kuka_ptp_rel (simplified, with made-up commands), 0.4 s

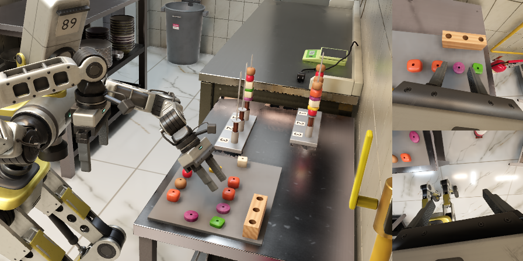R joints 7 129 27 114 -40 99 -144, 279 -292 276, 0 0 -100, 0 -100 0, 110. L joints 75 7 -71 91 -143 83 56, 549 -74 91, 67 -23 -71, -33 -94 0, 47. Torso joints 236. Base. Camera 603 -1158 812, -10 88 -46, 99 14 5

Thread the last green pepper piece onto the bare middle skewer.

R: PTP_REL {A1 -0.04, A2 0.07, A3 0.05, A4 -0.01, A5 0.04, A6 -0.02, A7 0.02}
L: PTP_REL {A1 0.80, A2 -12.80, A3 -2.60, A4 -15.99, A5 -2.61, A6 -5.07, A7 -0.15}
